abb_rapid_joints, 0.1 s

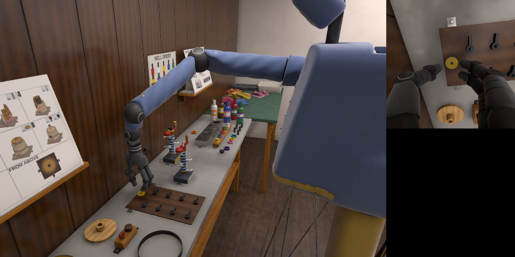R joints 98 -9 -119 78 -62 15 -3, 743 249 69, -2 -1 -100, -100 -1 2, 39, tips 0 -31 177, 15 30 178, -15 30 178. Torso joints 747. Base. Camera 10 971 736, 48 -80 -36, -86 -51 -1
MoveAbsJ [98.1,-8.5,-119.0,77.5,-62.3,14.8,-3.0], vmax, fine, tool0;
g_MoveTo 38.6;
Set_thumb [0.0,-31.4,176.6];
Set_index [15.2,29.7,178.0];
Set_middle [-15.2,29.6,177.8];
Set_torso [747.4];
Set_base [0.0,0.0,0.0];

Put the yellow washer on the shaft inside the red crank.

MoveAbsJ [97.8,-8.6,-119.2,77.3,-62.2,14.6,-3.1], vmax, fine, tool0;
g_MoveTo 39.0;
Set_thumb [0.0,-32.1,176.5];
Set_index [15.2,30.1,178.1];
Set_middle [-15.2,29.9,177.9];
